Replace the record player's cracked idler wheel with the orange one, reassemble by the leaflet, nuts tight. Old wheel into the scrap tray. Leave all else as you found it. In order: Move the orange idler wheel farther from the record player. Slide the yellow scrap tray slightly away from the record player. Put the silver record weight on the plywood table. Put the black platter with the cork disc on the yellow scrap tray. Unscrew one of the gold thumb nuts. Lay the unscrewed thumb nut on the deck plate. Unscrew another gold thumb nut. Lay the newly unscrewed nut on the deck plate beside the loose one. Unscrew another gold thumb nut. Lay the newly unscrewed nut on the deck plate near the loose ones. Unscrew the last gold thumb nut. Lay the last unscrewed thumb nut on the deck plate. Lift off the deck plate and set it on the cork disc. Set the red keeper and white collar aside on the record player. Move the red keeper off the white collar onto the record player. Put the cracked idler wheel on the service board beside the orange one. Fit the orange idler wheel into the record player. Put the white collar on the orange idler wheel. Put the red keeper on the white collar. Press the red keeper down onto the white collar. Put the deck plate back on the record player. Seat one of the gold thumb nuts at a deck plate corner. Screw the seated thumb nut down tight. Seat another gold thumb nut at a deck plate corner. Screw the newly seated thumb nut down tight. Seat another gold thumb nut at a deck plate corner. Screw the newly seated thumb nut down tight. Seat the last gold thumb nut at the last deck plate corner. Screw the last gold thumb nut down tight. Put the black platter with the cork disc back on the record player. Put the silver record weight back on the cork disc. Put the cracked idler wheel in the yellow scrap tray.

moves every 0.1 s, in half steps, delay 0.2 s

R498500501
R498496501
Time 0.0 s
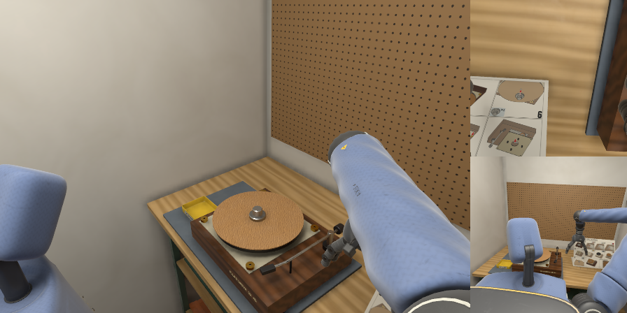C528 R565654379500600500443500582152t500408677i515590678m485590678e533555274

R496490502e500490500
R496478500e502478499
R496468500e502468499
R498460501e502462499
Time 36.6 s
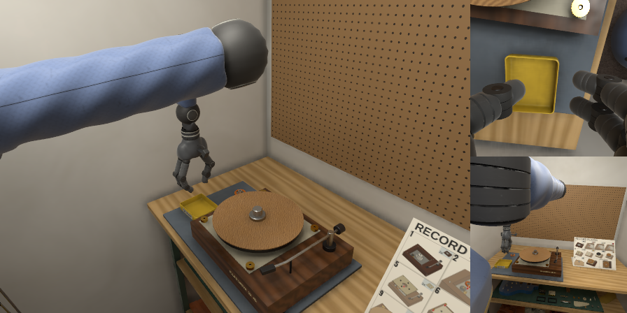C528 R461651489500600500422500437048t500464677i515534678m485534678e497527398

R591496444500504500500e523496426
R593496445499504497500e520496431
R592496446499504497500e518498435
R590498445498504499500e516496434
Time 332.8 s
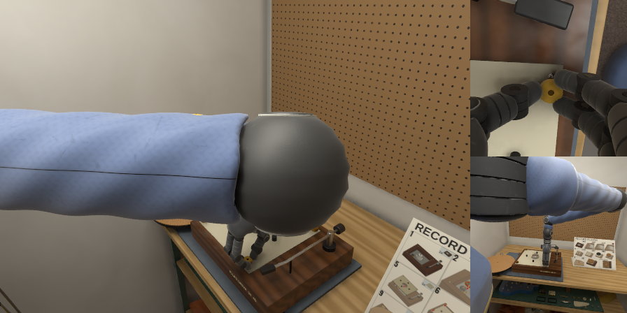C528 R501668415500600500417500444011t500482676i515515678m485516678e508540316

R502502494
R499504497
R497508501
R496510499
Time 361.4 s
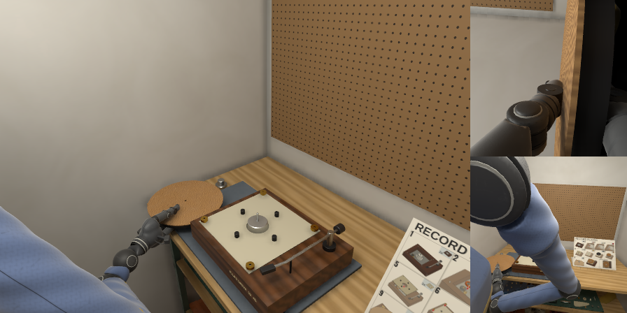C528 R434681492545491589505600507013t500507683i515542692m485542692e455651335

R499448502t500554462i500431481m500430480
R499436502t500556459m500427478
R499430502i500426477m500424475e518484505
R497430501t500557458i500427478e520484506
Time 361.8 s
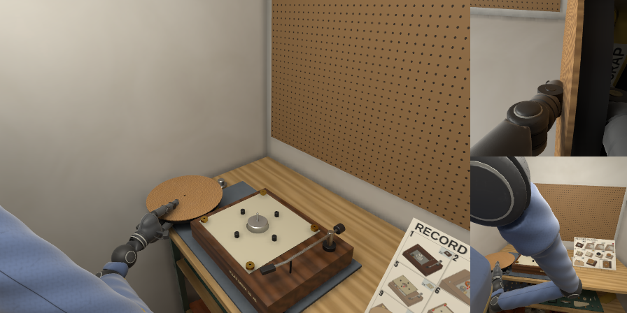C528 R434673492545490589505599509012t500507683i515542692m485542692e457649335

R499428502t500558457i500424475e518484502
R505432496t500559455i500428478e518484498
R519436486t500558456i500425475m500428479
R535450473t500560454i500428479m500425475
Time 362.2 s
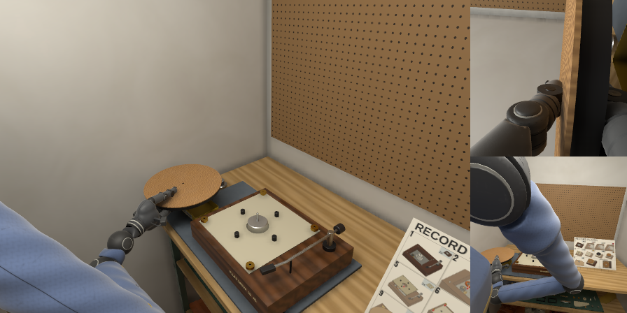C528 R434659492545490589505599509012t500506683i515541692m485541692e461646334

R554468459507502497500i500424475m500428479
R563488451t500560453i500428479m500424475e535458449
R566496448506502495500i500425475e536454447
R568496450508502496500t500561451e532454446
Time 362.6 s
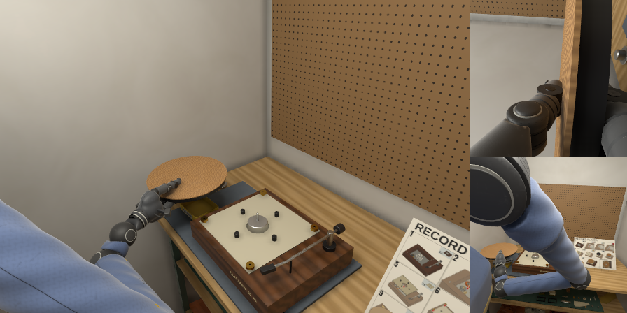C528 R442649487546490588505599509012t500506683i515541692m485541692e468639328

R569494448507502497500e527456446
R569496448t500562449m500425475e524456446
R570496446507502497500t500562450e523454448
R569496448507504497500t500563447e521454451
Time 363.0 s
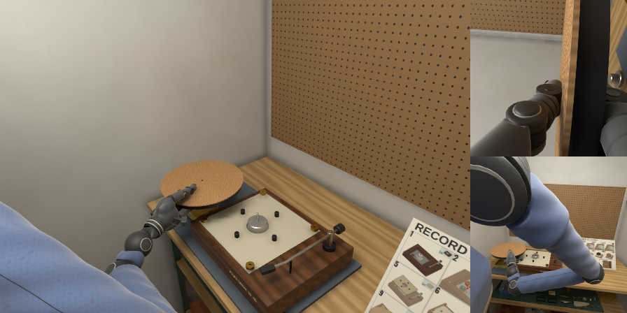C528 R457649475546489588506599509012t500506683i515540692m485541692e476628316

R569496448t500563449e517454454
R569496448505502496500t500563447e515454452
R568496447505502496500t500563448e514456454
R568494447t500563447e512456457
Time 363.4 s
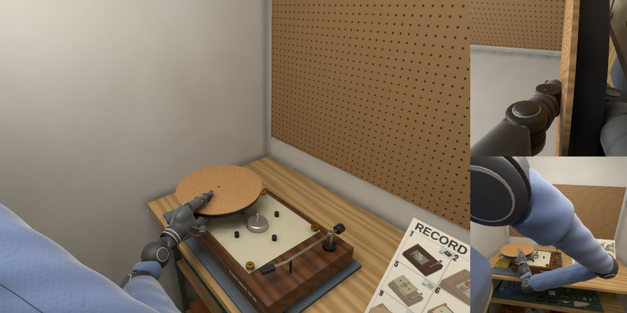C528 R472649464548489587505599509012t500506683i515540692m485540692e481617304

R569494448507502497500t500563448e508458460
R568496450t500564447e506462463
R565498450505504496500t500563448e507464468
R558498454t500564447
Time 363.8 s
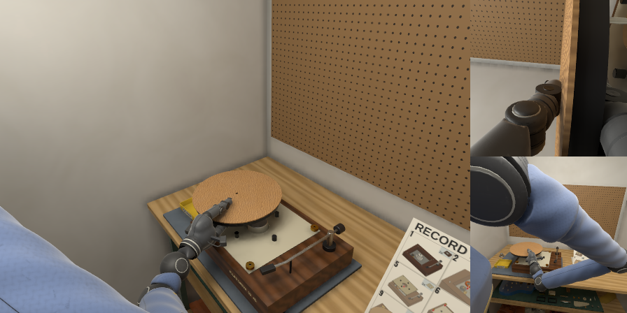C528 R488649453549489587506599509012t500506683i515540692m485540692e484605293

R537508470t500563448
R516518487t500564447
R502510497t500563448
Rt500564447
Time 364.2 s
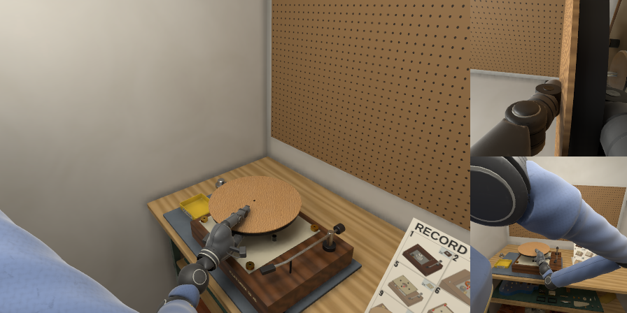C528 R500651443550489586506599509012t500506683i515540692m485540692e486597287

R497494501t500563448
Rt500564447
R498496499t500563448
R499498497t500564447
R502502497506500499500t500563448
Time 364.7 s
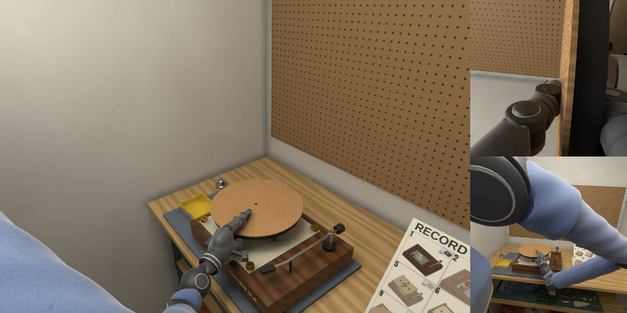C528 R501653443550490586506599509012t500506683i515540692m485540692e485598287

R502504497t500564447
R502504497506500499500t500563448
R499504497t500564447
R498506499t500563448
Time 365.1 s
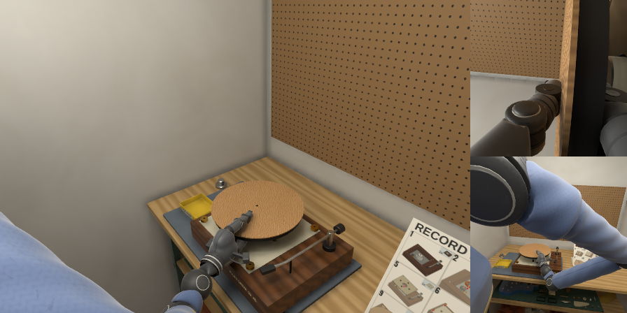C528 R502654442550490586505600508012t500506683i515540692m485540692e485598287

R497506501t500564447
R497506501t500563448
R497506501t500564447
R497508501t500563448
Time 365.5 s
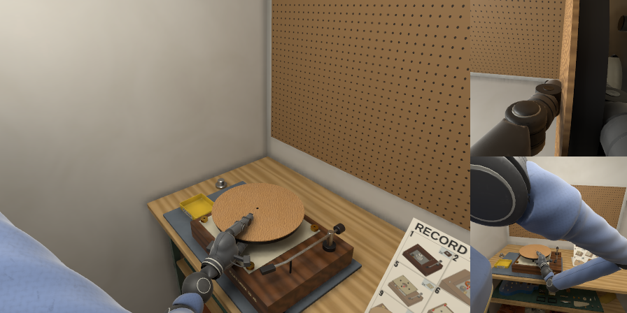C528 R502656442550490586505600508012t500506683i515540692m485540692e485599287

R497508501t500564447
R497506501t500563448m500429479
R498506499t500564447m500425475
R498506499t500563448
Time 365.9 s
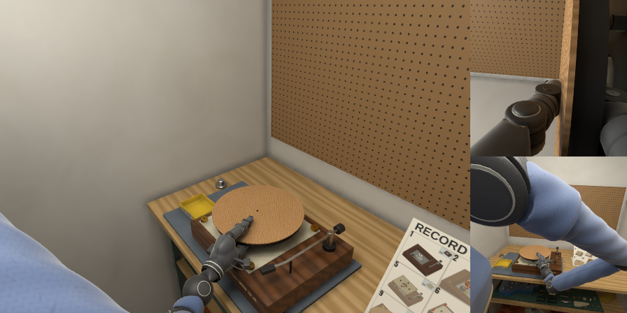C528 R502659442550490586505600509012t500506683i515540692m485540692e484601287

R497504501t500564447
R497502501t500563448
Rt500564447
Rt500563448
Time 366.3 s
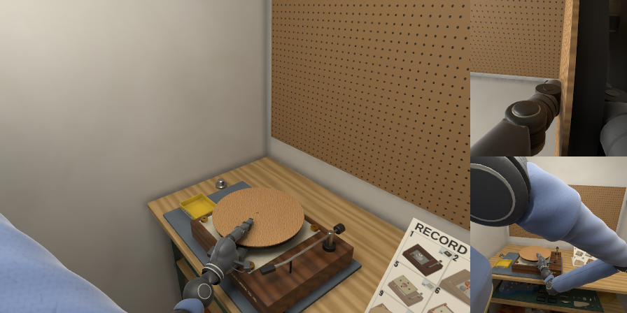C528 R502661442550490586505600509012t500506683i515540692m485540692e484602288

Rt500564447
Rt500557458i500451490m500451490
Rt500514494i500499500m500499500
Rt500478506i500499500m500499500
Rt500478506
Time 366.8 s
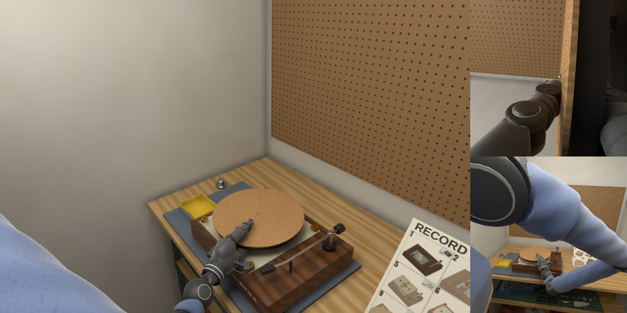C528 R502662442550490586505600508013t500507683i515542692m485542692e484602288

Rt500477505
Rt500477503
Rt500474502
hold
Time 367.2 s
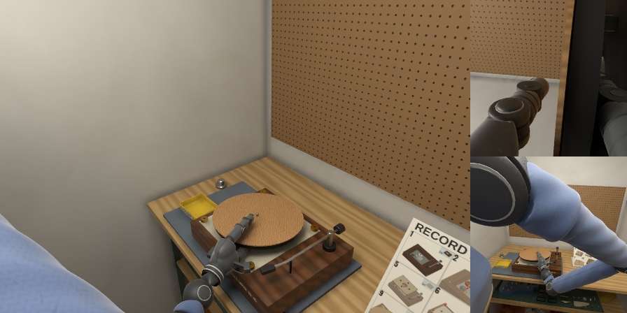C528 R502661441550489586505599510039t500487688i515548691m485549691e484603288

hold
hold
R497502498497500501500
R490504490491500503500
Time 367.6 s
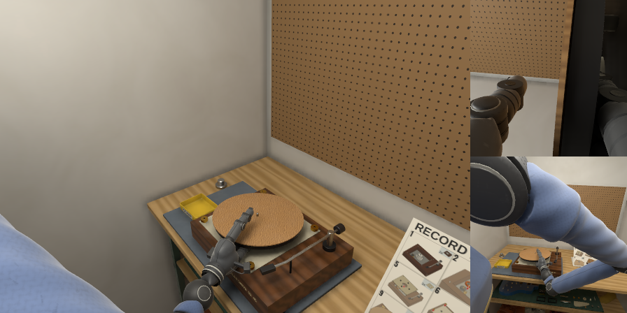C528 R502661441550489586505599510062t500463690i515548691m485549691e484603288

R481504475t500462495
R473502458
R469500453t500464493
R469500453t500474491e496486478
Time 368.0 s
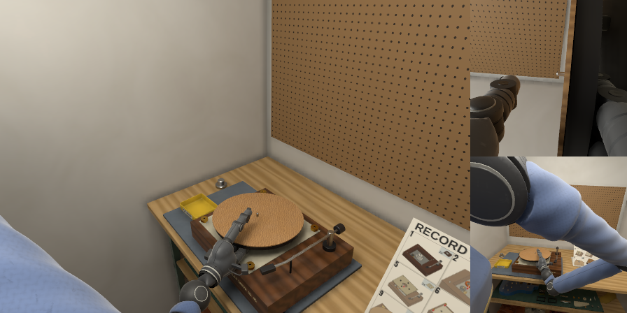C528 R500662438551493586504600505078t500445689i515545692m485545692e484600286

R471500454e497486479
R471500454t500489495e494488477
R469500453e492488476
R469498453
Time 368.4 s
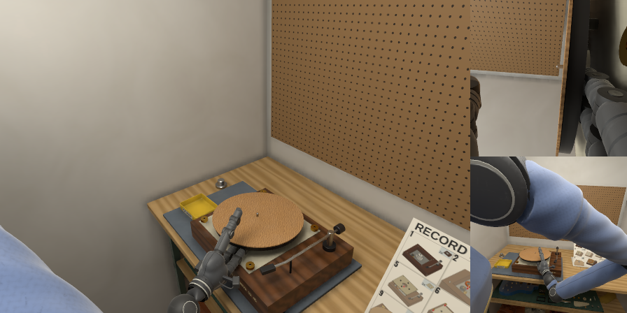C528 R494662428550494586503600505109t500412679i515543692m485544692e483597281

R470498455
R472498456498500499500
R476488464493500503500t500497499
R480480472484500509500t500486492
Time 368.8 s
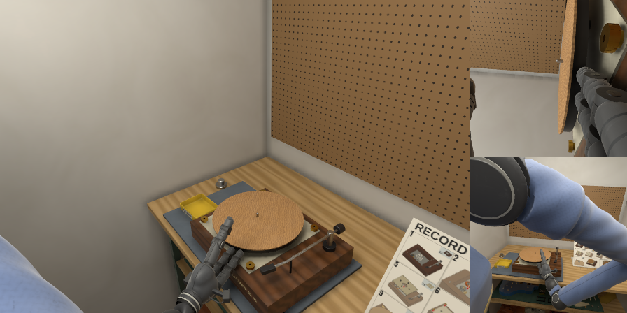C528 R488662418550494586504600505109t500410678i515540692m485541692e481595275

R487474484483500510500t500481489
Rt500481488
R498496499t500486491
Rt500492494
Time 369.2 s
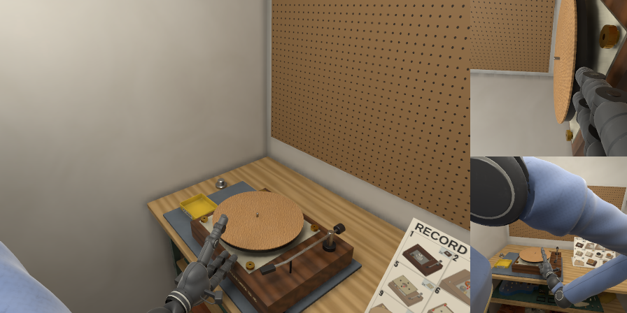C528 R485658413551505586498600496123t500395670i515540692m485540692e482585269

hold
R494488498492500504500
R493470496479500513500
R491458492472500517500
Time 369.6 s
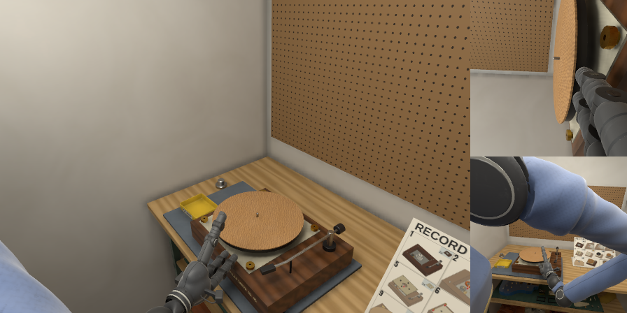C528 R485658413551506586498600495133t500384663i515540692m485540692e482584269

R492454490472498517500
R492458490472498517500
R494462491474498516500
R495474494483498510500
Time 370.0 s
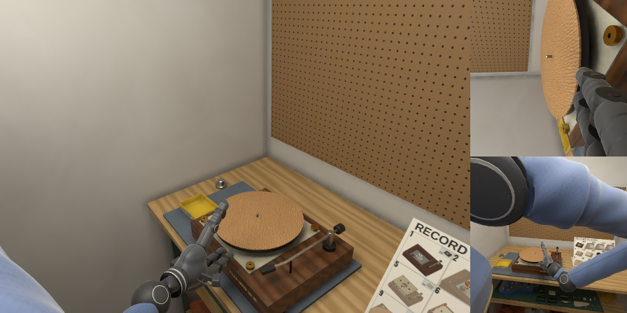C528 R484650411549527583486596476134t500384662i515540692m485540692e483567262

R495488497
hold
hold
hold
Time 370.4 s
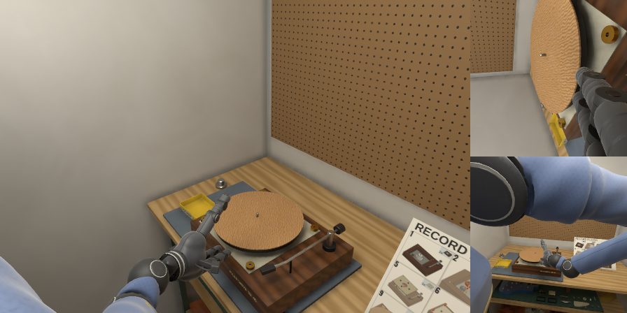C528 R483646410547538580481592467134t500384662i515540692m485540692e482554258

Rt500502502i500504500m500504500
Rt500508506i500519498m500519498
Rt500517511i500530495m500530495
Rt500521512i500542488m500542488
Rt500517509m500534489
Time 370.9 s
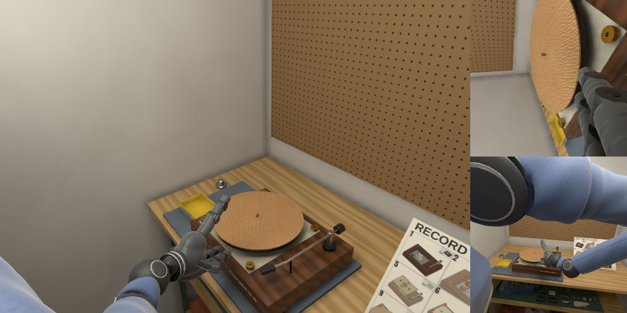C528 R483646410546538580481592467137t500386664i515545692m485546692e482553257

Ri500521491m500522491
Ri500513494m500513494
hold
R499500502t500502500i500504498m500503498
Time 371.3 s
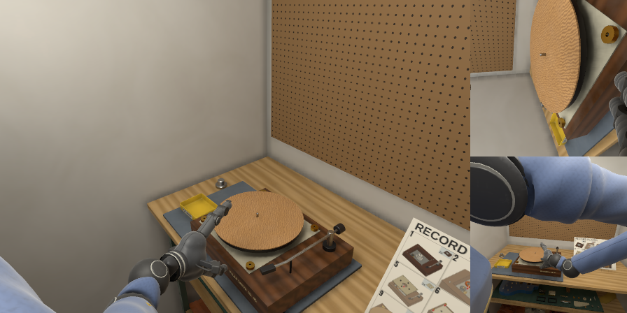C528 R483646410546538580481592467152t500407676i515583682m485583682e482553257

R499500523493504507500t500510500i500492499m500492499
R497500554484508516500t500512500i500489499m500489499
R498498567480508518500t500511499i500490499m500490499
R498496559482506516500t500508499i500490499m500490499
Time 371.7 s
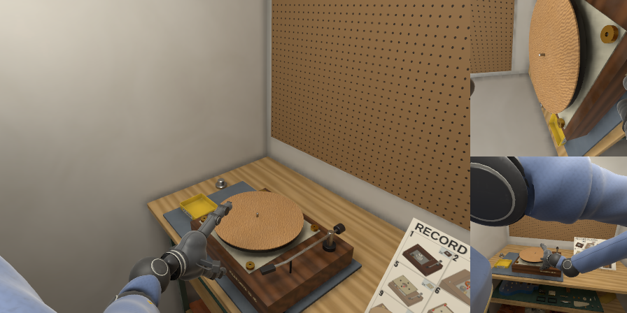C528 R483646411546541579479591465152t500412677i515587679m485587679e483554258

R498496552483506515500t500506500i500489500m500489500
R498498549484506513500t500506500i500488500m500488500
R499498548484506513500t500506500i500488500m500488500
R499498545485504514500t500507500i500488500m500488500
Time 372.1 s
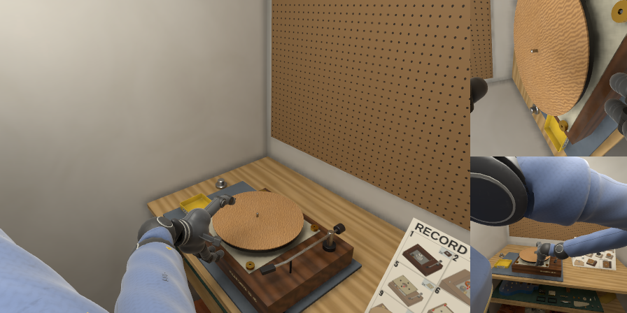C528 R484646424545555570466583456125t500425677i515572678m485572678e487558265

R499498545485504514500t500507500i500488500m500488500
R500500543484506513500t500508500i500488500m500488500
R499500548483506515500t500509500i500488500m500488500e542524601
R500500550483506515500t500509500i500488500m500488500
